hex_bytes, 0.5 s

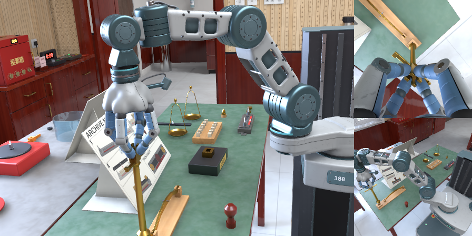R -122 341 800, 0 100 0, -27 0 -96, 17, tips 0 -18 156, 15 0 155, 0 18 156, -15 0 155. Base. Camera 1413, -2 33 95, 100 7 0

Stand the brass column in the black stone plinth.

8474FA64B8017F581AFCA800800800800800800800800800800800800800800800
